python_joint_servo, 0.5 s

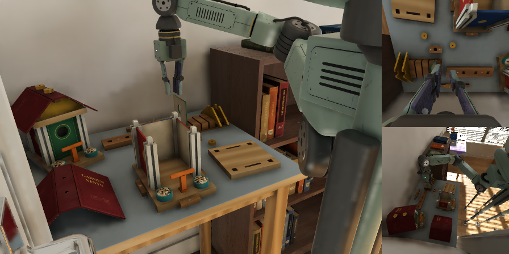R joints 39 106 -76 85 106 -105 -130, 762 53 177, 0 1 -100, 1 100 1, 19. Torso joints 593. Base. Camera -29 385 432, 82 -40 -41, -46 -89 -4
arm.servo_j([0.681, 1.853, -1.321, 1.479, 1.845, -1.833, -2.265])
arm.gripper.move(0.019)
torso.move(0.593)
base.move(0.000, 0.000, 0.000)

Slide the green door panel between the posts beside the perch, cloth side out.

arm.servo_j([0.674, 1.774, -1.386, 1.352, 1.731, -1.790, -2.421])
torso.move(0.594)
